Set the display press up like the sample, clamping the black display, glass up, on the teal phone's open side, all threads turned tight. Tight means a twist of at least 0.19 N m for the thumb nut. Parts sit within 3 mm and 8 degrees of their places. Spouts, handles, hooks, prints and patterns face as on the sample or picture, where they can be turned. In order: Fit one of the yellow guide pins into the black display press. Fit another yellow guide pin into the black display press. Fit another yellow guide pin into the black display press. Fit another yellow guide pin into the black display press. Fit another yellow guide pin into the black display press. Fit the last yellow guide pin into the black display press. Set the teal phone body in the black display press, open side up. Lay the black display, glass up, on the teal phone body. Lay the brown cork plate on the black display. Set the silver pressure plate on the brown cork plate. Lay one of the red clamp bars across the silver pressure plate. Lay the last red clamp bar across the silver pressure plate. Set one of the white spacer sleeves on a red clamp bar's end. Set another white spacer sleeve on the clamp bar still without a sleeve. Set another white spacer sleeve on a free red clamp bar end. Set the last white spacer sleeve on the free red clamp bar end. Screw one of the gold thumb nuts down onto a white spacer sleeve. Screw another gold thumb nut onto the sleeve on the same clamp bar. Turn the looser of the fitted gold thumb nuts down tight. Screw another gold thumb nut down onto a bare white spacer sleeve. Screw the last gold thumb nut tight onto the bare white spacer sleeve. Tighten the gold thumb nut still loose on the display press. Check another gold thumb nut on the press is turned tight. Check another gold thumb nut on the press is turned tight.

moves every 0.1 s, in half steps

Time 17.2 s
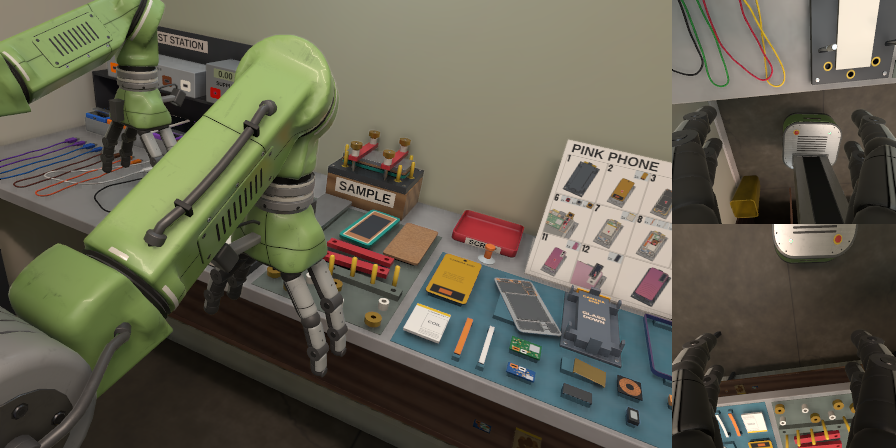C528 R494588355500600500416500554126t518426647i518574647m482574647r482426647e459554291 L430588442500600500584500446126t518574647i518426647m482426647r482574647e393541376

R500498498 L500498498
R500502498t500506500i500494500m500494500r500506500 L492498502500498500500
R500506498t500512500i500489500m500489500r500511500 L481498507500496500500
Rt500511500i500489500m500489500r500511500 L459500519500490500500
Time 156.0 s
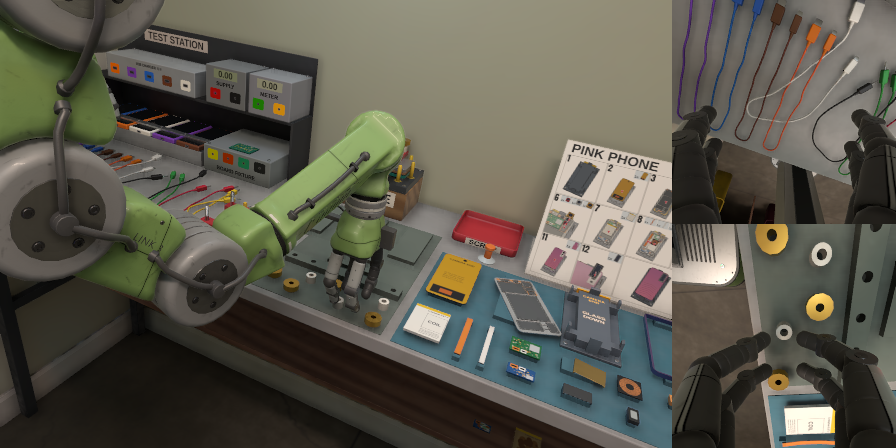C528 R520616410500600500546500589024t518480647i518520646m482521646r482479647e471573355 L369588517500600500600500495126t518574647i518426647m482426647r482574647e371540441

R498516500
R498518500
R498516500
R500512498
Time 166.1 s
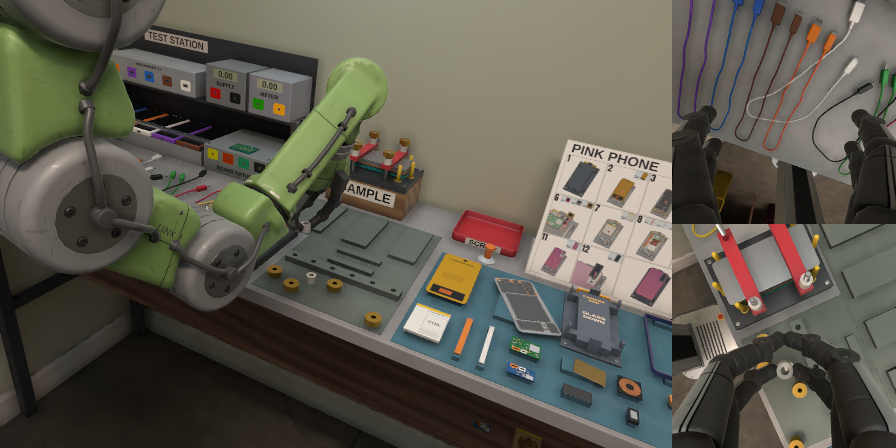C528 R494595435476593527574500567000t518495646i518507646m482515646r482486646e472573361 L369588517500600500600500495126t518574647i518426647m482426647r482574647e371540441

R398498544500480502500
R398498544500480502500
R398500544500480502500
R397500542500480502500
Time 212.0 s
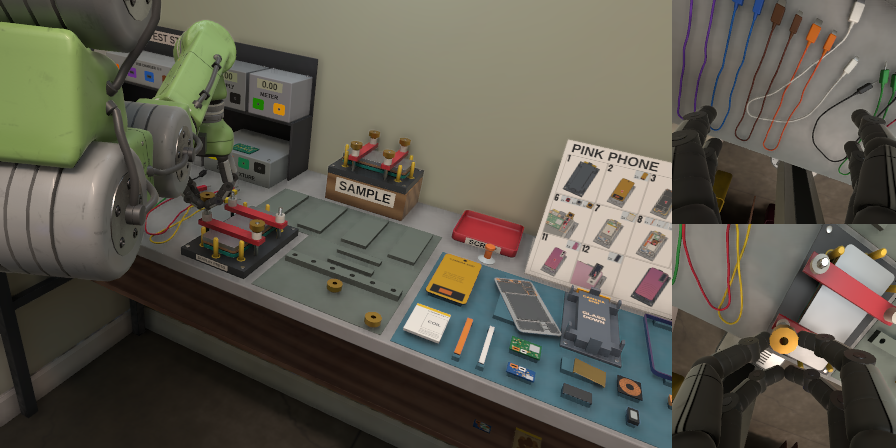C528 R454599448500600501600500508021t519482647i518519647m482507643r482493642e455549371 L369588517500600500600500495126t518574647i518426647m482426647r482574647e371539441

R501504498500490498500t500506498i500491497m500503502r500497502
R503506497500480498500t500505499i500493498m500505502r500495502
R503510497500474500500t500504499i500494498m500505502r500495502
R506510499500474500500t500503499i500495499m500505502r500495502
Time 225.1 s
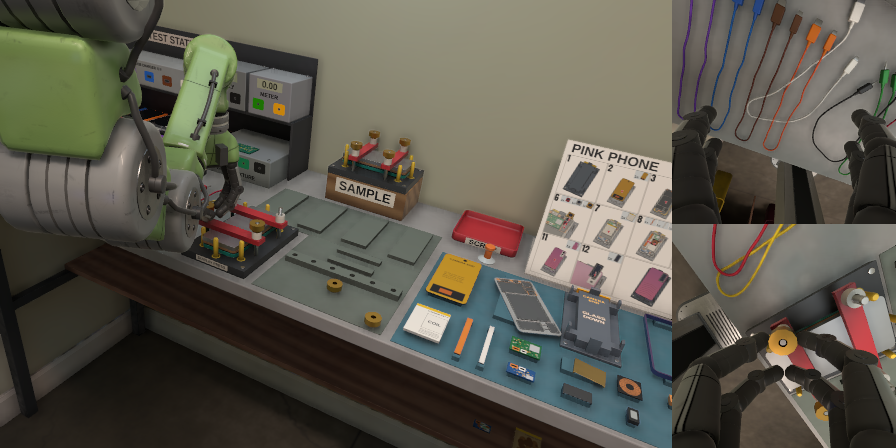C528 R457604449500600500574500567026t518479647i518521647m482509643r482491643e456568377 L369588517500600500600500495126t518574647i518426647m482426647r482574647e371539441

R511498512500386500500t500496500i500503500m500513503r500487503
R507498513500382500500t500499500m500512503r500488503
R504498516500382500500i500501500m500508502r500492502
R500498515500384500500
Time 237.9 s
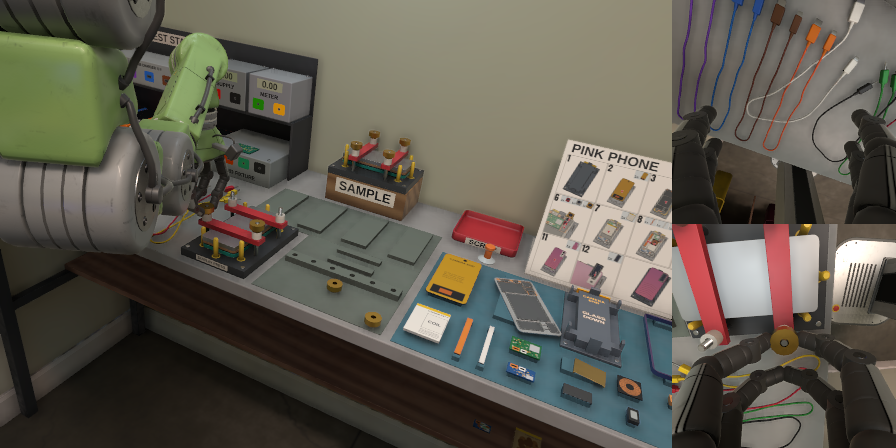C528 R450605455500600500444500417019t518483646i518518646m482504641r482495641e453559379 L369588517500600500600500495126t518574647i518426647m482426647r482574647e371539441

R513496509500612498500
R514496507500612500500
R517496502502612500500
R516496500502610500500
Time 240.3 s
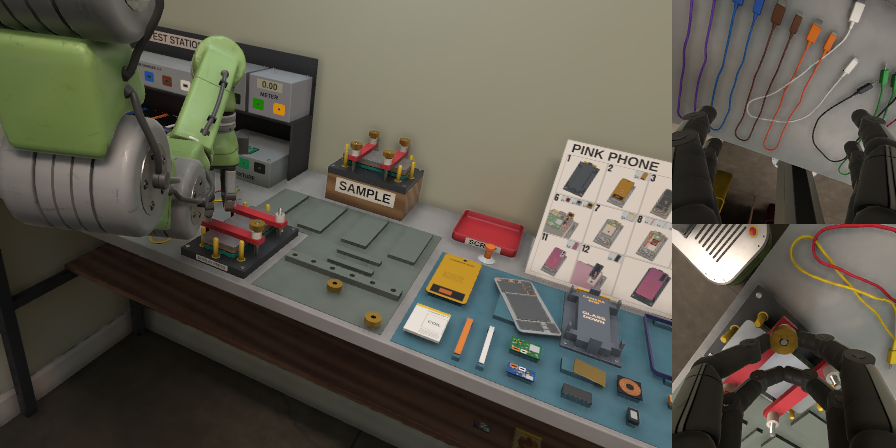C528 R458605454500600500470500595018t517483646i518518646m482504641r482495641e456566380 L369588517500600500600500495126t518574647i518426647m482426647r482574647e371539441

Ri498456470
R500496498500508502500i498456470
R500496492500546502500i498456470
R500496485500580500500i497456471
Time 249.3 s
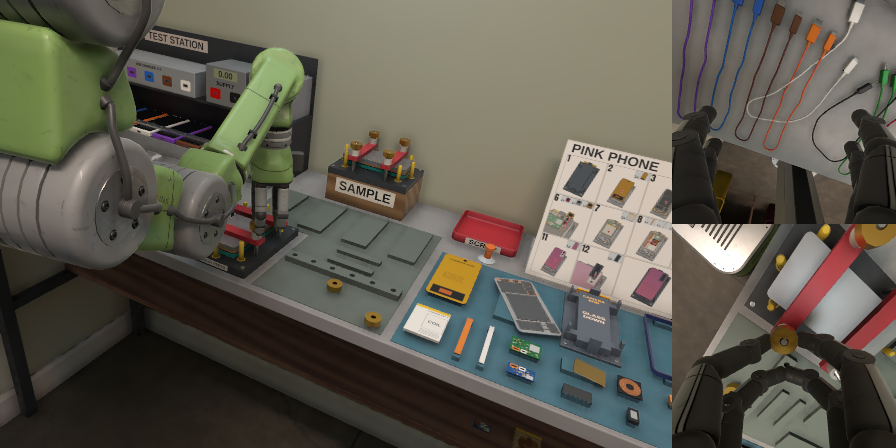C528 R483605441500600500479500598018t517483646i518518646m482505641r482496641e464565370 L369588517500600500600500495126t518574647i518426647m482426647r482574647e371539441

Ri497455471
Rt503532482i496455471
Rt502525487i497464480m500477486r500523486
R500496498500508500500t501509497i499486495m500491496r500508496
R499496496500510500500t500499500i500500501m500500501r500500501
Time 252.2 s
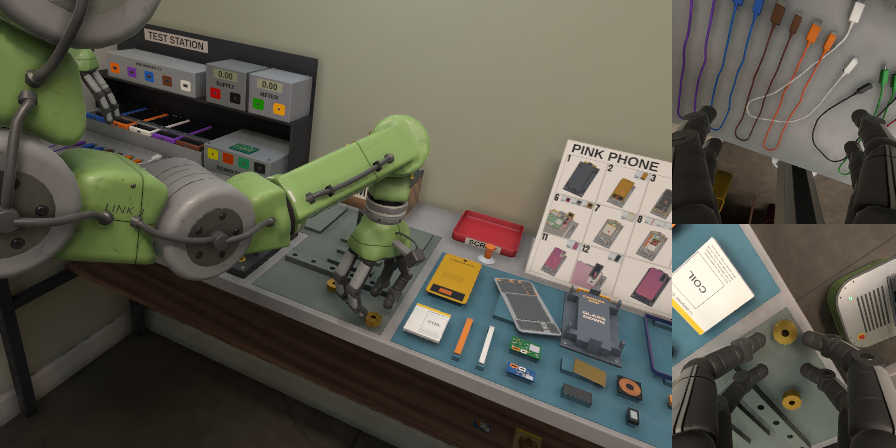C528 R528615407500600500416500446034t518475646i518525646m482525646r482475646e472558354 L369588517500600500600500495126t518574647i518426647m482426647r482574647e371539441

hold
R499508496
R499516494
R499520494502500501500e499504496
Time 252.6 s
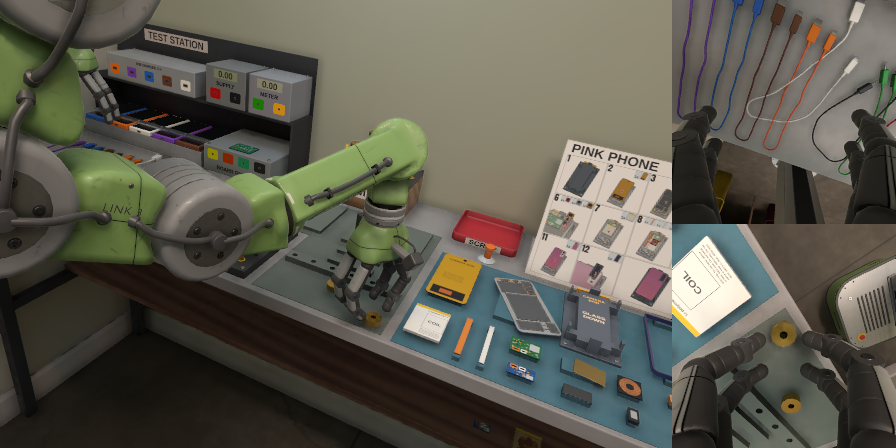C528 R527617407500600499416500447034t518475646i518525646m482525646r482475646e472558354 L369588517500600500600500495126t518574647i518426647m482426647r482574647e371539441

R499516496e500502498
R499512496
R500508498
hold
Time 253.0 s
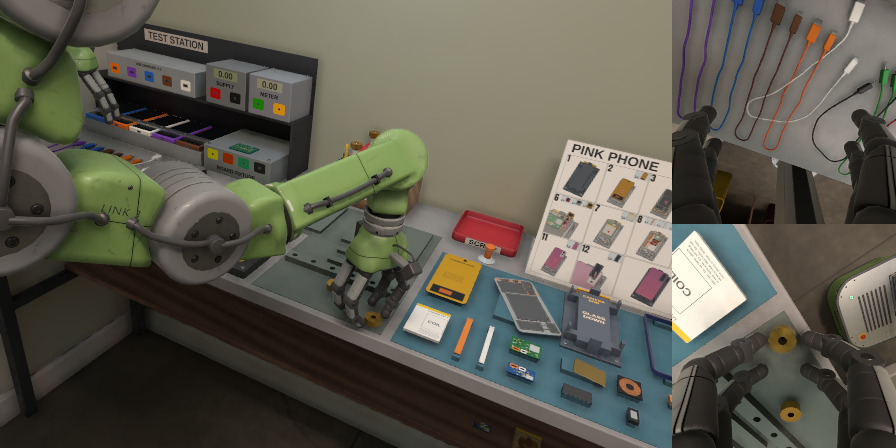C528 R527620407500600500415500447034t518475646i518525646m482525646r482475646e471559353 L369588517500600500600500495126t518574647i518426647m482426647r482574647e371539441

hold
hold
R500500498t500504500i500496500m500496500r500504500
R500502500
Rt500504500i500496500r500505500
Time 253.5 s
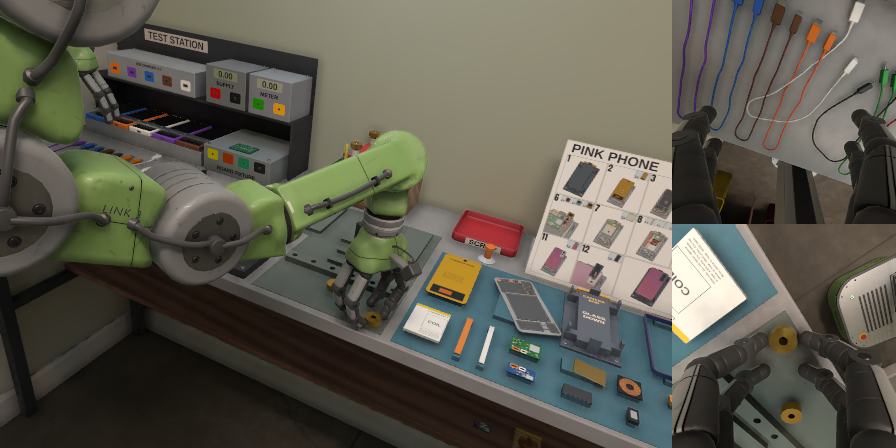C528 R527621407500600500416500447028t518479646i518522646m482522646r482478646e472559353 L369588517500600500600500495126t518574647i518426647m482426647r482574647e371539441

Rt500504500i500496500m500496500r500505500
Rt500504500i500496500m500496500r500504500
R498496499500498500500t500501499r500503499
R489482507500486500500t500504499i500492498m500493498r500507498
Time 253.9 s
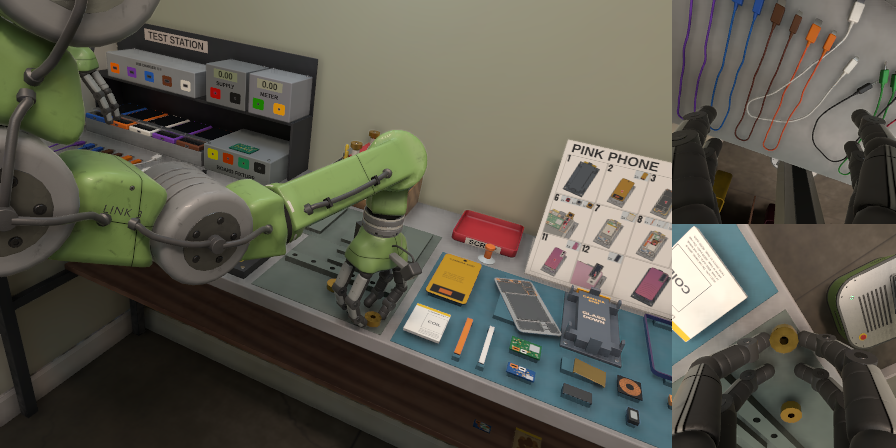C528 R527620407500600500416500445023t518481646i518520647m482518646r482482646e472559353 L369588517500600500600500495126t518574647i518426647m482426647r482574647e371539441

R478464518500468498500t500508497i500487495m500490496r500511496
R458438537500440498500m500490496
R440416554500416500500t500510497i500487496m500492497r500508497e493474520
R430406565500400502500i500488496m500496499e495478530
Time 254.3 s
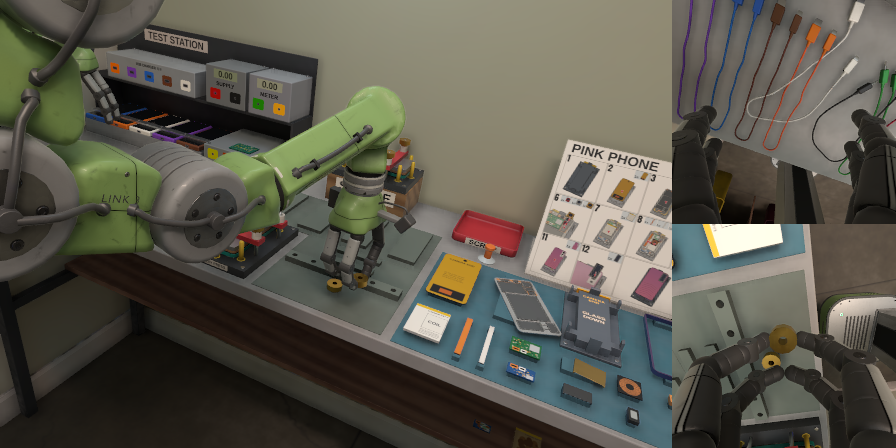C528 R517606416501600500451501413021t518482646i518518646m482507642r482493642e470554355 L369588517500600500600500495126t518574647i518426647m482426647r482574647e371539441

R428414568500392500500e497482536
R430438567500390500500e498480540
R434466566499390502500e496484542
R438486565499390502500e496482542 Le500502502
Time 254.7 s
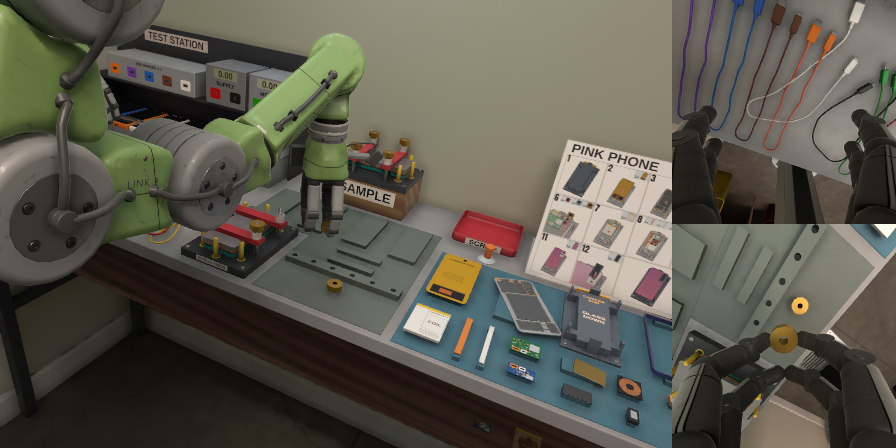C528 R503595431500600499527499404021t518482646i518518646m482507642r482493642e469551363 L369588517500600500600500495126t518574647i518426647m482426647r482574647e371539441

R442494566500390502500
R445498570502390501500
R447500569502390501500t500508497i500488496r500501500
R453502566502398500500
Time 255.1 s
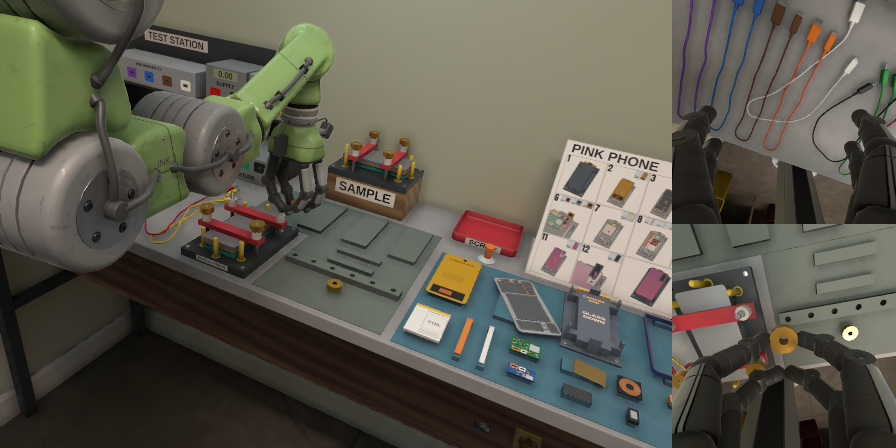C528 R491595445500600499588500452021t518482646i518518646m482507642r482493643e467546372 L369588517500600500600500495126t518574647i518426647m482426647r482574647e371539441

R461504559502412500500m500500501
R475514541502440501500r500501500
R487520522502466501500i500489496r500500501
R497516505t500507498i500490497
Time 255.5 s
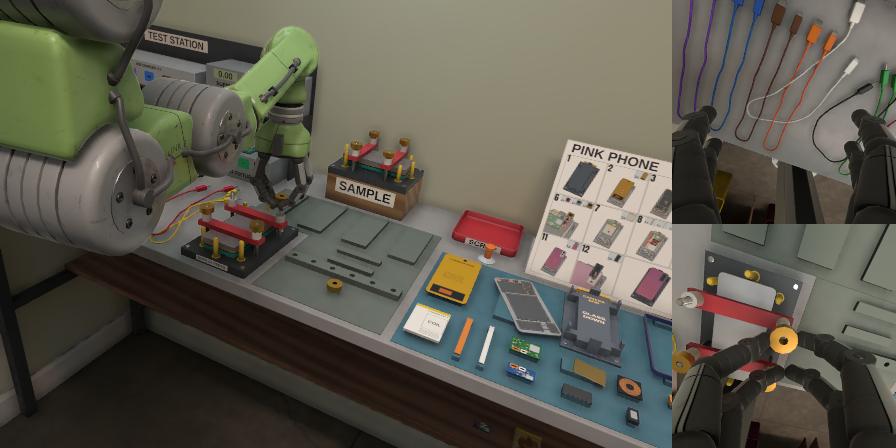C528 R486599453500600499599500488021t518482646i518518646m482508644r482493643e466544379 L369588517500600500600500495126t518574647i518426647m482426647r482574647e371539441

Ri500491497m500501500r500498500
R501498498502500500500t500505498i500492497m500503500r500497500
Rt500504498i500494498m500504501r500496501
R500500498502498500500t500504499i500495499m500505502r500495502
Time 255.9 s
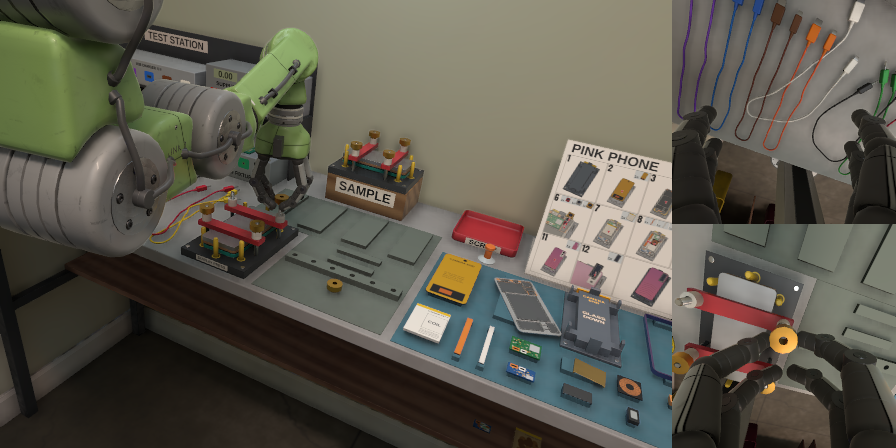C528 R486599454500600500599500489022t518481646i518519646m482511644r482490644e466544379 L369588517500600500600500495126t518574647i518426647m482426647r482574647e371539441

R501504496500490502500t500507498i500491497m500499500r500501500
R503506495500480502500t500509497i500488496m500495498r500505498
R505508497500476500500i500487495m500494497r500507497
R505512497500476500500t500510497i500486496m500495498r500505498
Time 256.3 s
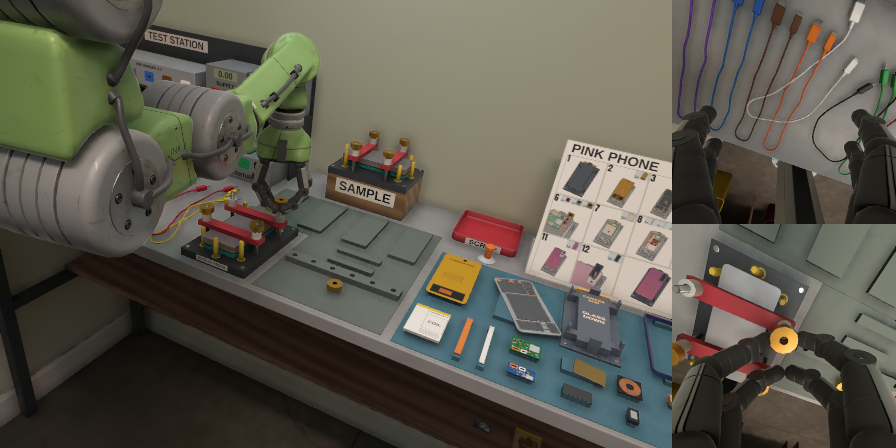C528 R487601453500600500600500502021t518482646i518519646m482508643r482493643e466545379 L369588517500600500600500495126t518574647i518426647m482426647r482574647e371539441

R505514497500476500500t500509497i500487496m500499500r500501500
R505514497502476500500t500508498i500488497
R506510499502474500500t500507498i500490497m500502501r500498501
R503506497500476500500t500505499i500492498m500504502r500496502
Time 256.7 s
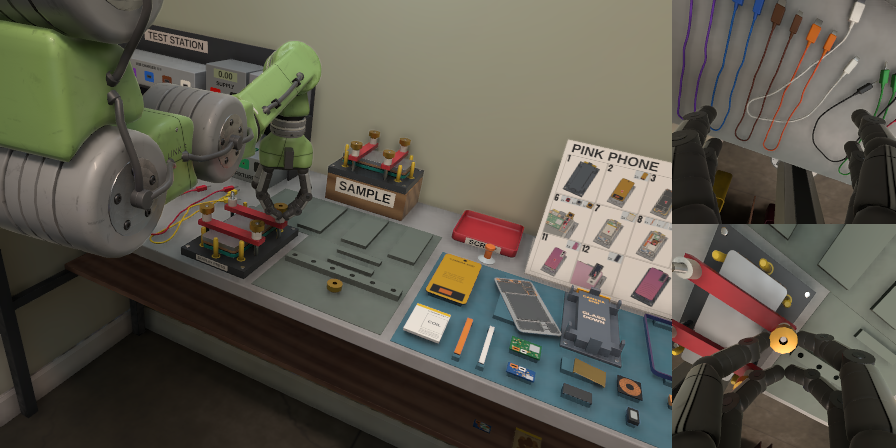C528 R488603454500600500598500521021t518482647i518518647m482508643r482492643e467545379 L369588517500600500600500495126t518574647i518426647m482426647r482574647e371539441

R504502499500486500500t500505499i500495499m500505502r500495502
Rt500504499i500496499m500505502r500495502
Rt500503499i500497499m500504501r500496501
Rm500503501r500497501
R500502498500508500500m500503501r500497501
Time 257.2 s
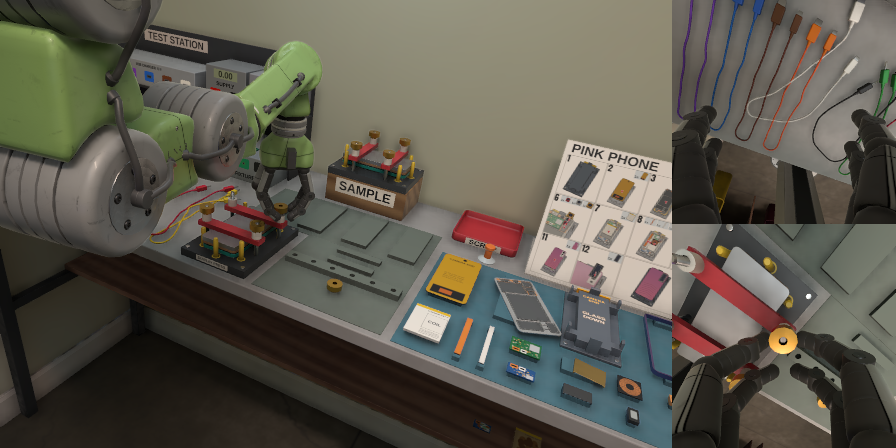C528 R488603454500600500597500524022t518481647i518519647m482514646r482487645e467545379 L369588517500600500600500495126t518574647i518426647m482426647r482574647e371539441

R493500498500548500500t500503499i500498500e496500501 Le500502502
R485500498500590500500i500497499m500501500r500499500
R482502501500614500500t501505498i500496499m500499499r500501499
R483502504500620500500i500495498m500498499r500502499
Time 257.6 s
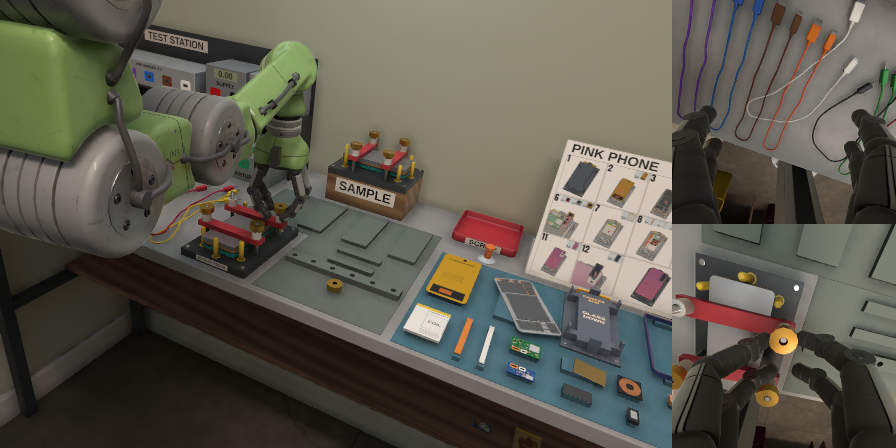C528 R486603454500600501596500472022t518481647i518519647m482515646r482485646e466547379 L369588517500600500600500495126t518574647i518426647m482426647r482574647e371539441

R485500508500622500500t501507498i500492498m500495499r500504499
R488500511500622500500t500509497i500488496m500492497r500508497
R491500515500622500500t500510497i500485495m500491497r500509497
R494500516500620502500t500509497i500487496m500495498r500506498
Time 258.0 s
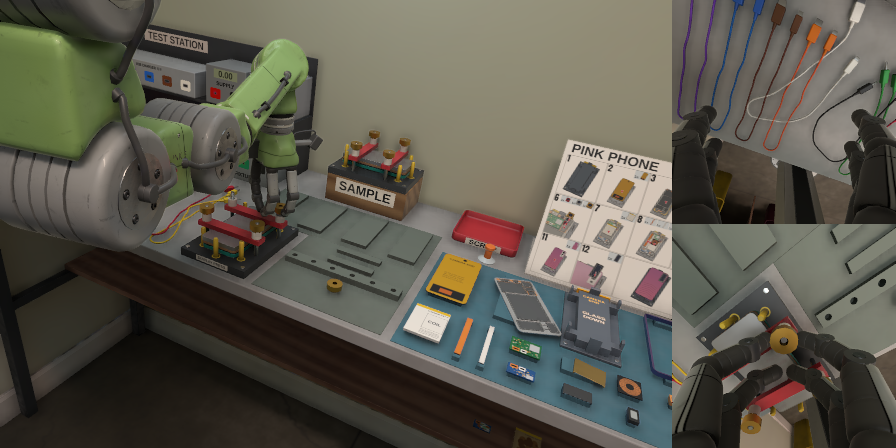C528 R483603456500600500541500409021t518482646i518519647m482508643r482492643e465551381 L369588517500600500600500495126t518574647i518426647m482426647r482574647e371539441

R498500517500618502500t500507498i500490497m500501500r500499500
R502500516500618500500t500505499i500492498m500504502r500496502
R506500515500620500500t500504499i500494498m500505502r500495502
R510500514500620500500t500503499i500495499m500505502r500495502
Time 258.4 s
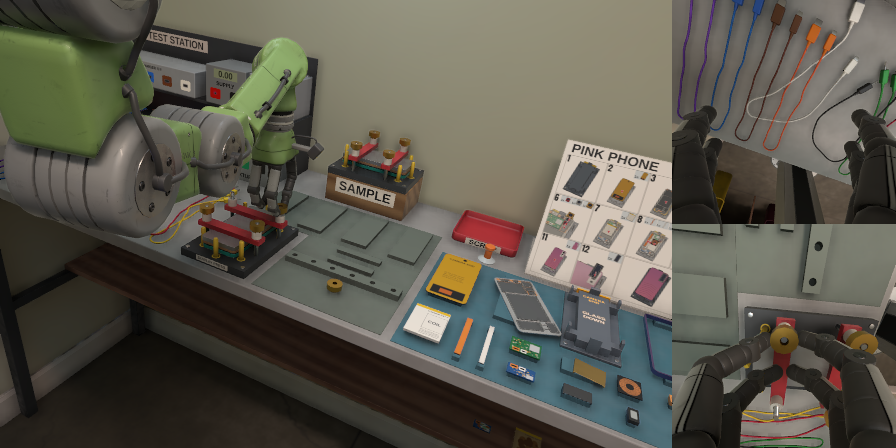C528 R483603460500600500458500409021t518482647i518519647m482510644r482490644e466553385 L369588517500600500600500495126t518574647i518426647m482426647r482574647e371539441

R513500511500620502500m500504501r500496501
R517500508500618502500t500502499i500496499m500504501r500496501
R517500504500618500500
R519500501500618500500
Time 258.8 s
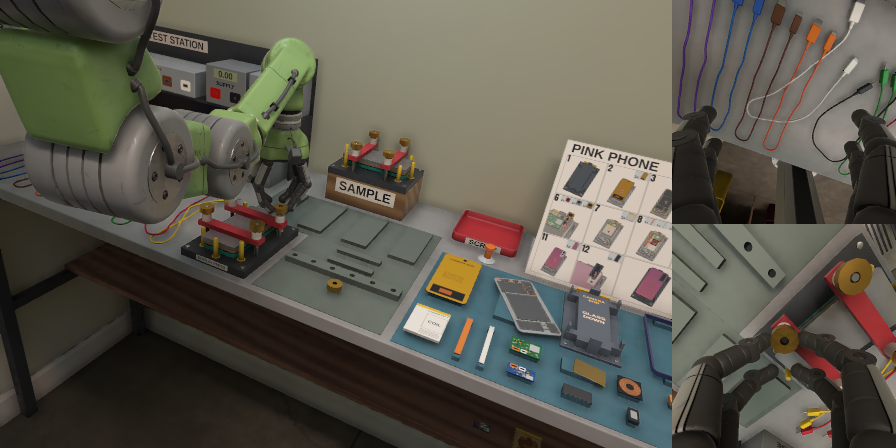C528 R486603463500600500404500473022t518482647i518520647m482515646r482486646e468555389 L369588517500600500600500495126t518574647i518426647m482426647r482574647e371539441

R520500497502620500500t501505499i500492498m500498499r500503499
R519500493502620500500t501507498i500488497m500493498r500507498
R518500489500618500500t500509497i500487496m500492497r500508497
R515500486500618502500t500507497i500489496m500495498r500505498
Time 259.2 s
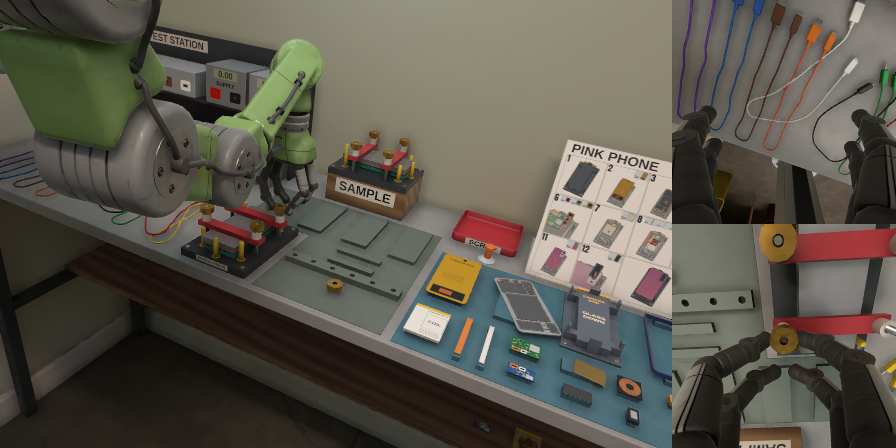C528 R490604462500600500416500555021t518482647i518519647m482510644r482491644e469558389 L369588517500600500600500495126t518574647i518426647m482426647r482574647e371539441

R512500483500620500500t500506498i500492497m500501500r500499500
R510500481500620500500t500505499i500494498m500504502r500496502
R507500480500620500500t500504499i500495499m500505502r500495502
R503500479500618500500t500504499r500496502
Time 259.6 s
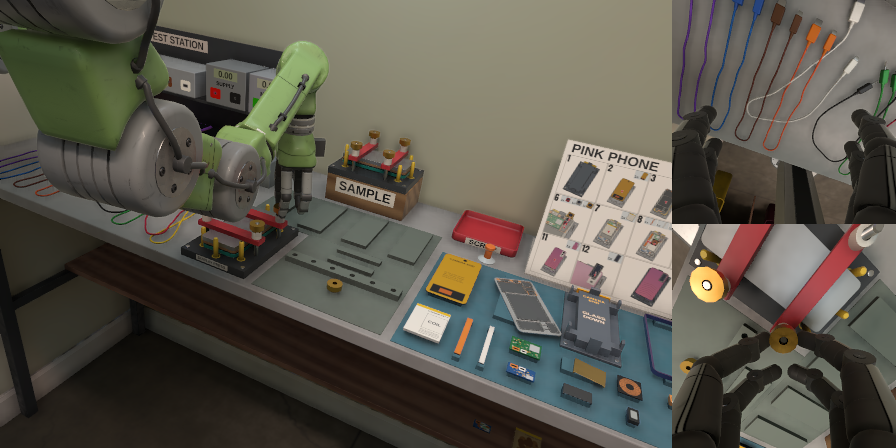C528 R492604459500600500487500599022t518481647i518519647m482512645r482489645e470562387 L369588517500600500600500495126t518574647i518426647m482426647r482574647e371539441

R497500478500618500500t500503499i500496499m500503501r500497501
R493500481500620500500i500496499m500503501r500497501
R491500482500618500500i500497499
R490500484500610500500t500503499
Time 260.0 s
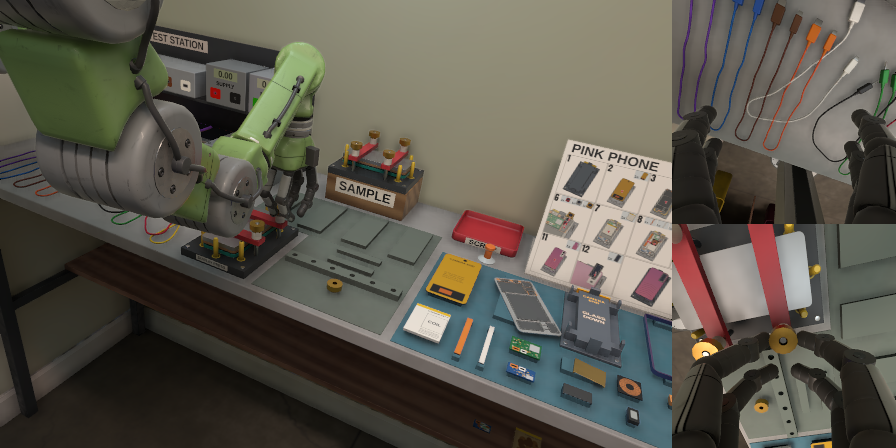C528 R490604455500600500566500575022t518481647i518519647m482515646r482486646e469566385 L369588517500600500600500495126t518574647i518426647m482426647r482574647e371539441

R491500490500572500500t500504499i500496499m500499500r500501500
Rt500505498i500494498m500497499r500503499
Rt500506498i500492498m500496499r500504499
R501498498500500500500
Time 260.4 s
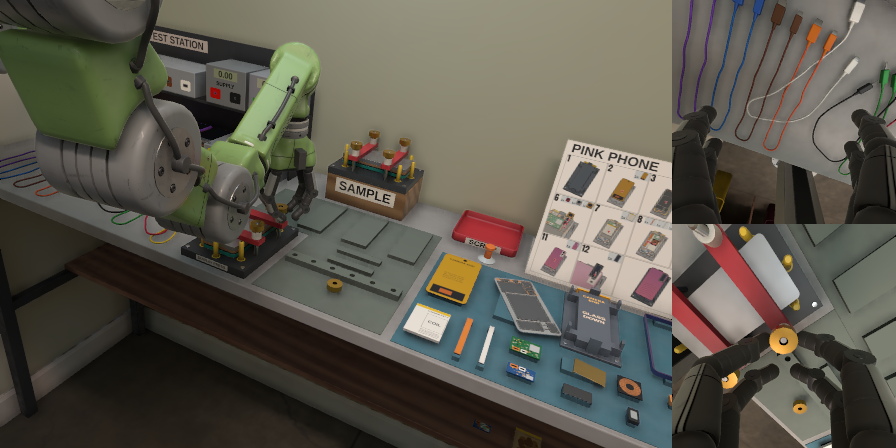C528 R489604454500600500586500550022t518482647i518519647m482513645r482488645e469567384 L369588517500600500600500495126t518574647i518426647m482426647r482574647e371539441

Ri500493498m500499499r500501499
Rt500504499i500495499
R501498498500496500500t500501499i500498499m500501500r500499500
R502498500500492500500t500499500i500501500
R502498500500490500500t500499500i500502500m500502501r500498501
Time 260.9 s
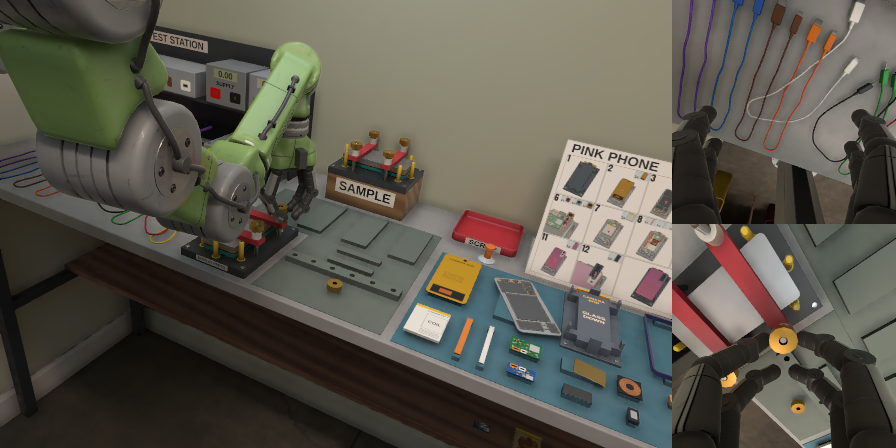C528 R489604454500600500585500552023t518480647i518519647m482512645r482488645e469567384 L369588517500600500600500495126t518574647i518426647m482426647r482574647e371539441

R502498500500482500500t500499500i500502500m500503501r500497501
R507498502500446500500t500498500i500503500m500504501r500496501
R510498508500408500500t500495500i500505500m500508501r500492501
R511498512500386500500i500503500m500508501r500491501
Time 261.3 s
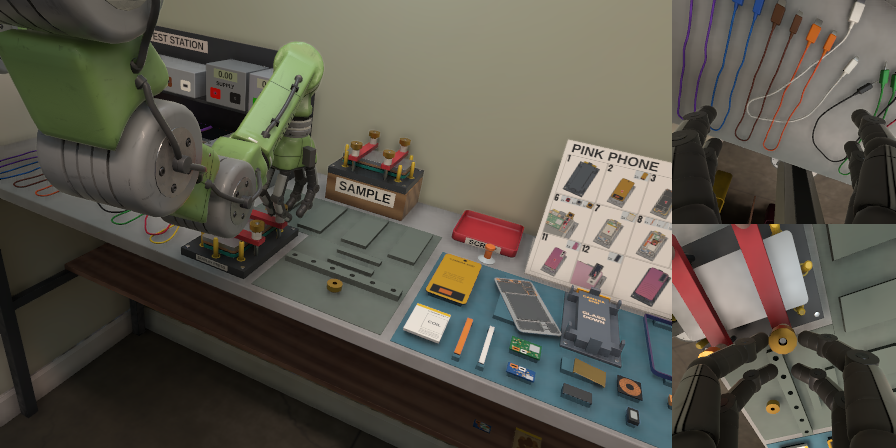C528 R491604455500600500560500580029t518477647i518522647m482516646r482484646e469565385 L369588517500600500600500495126t518574647i518426647m482426647r482574647e371539441

R508498515502380500500t500498500m500507501r500492501
R504498516502380500500
R500500515500382500500m500503500r500497500
R495498514500382500500
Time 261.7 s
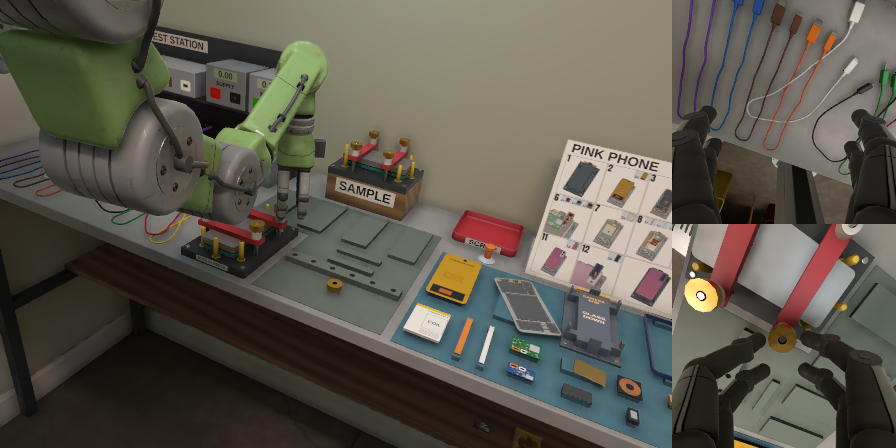C528 R491604459500600500479500598033t518475647i518524647m482523647r482477647e470562388 L369588517500600500600500495126t518574647i518426647m482426647r482574647e371539441

R491498513500380500500
R488498511500380500500
R486498510500382500500
R484498504502382500500
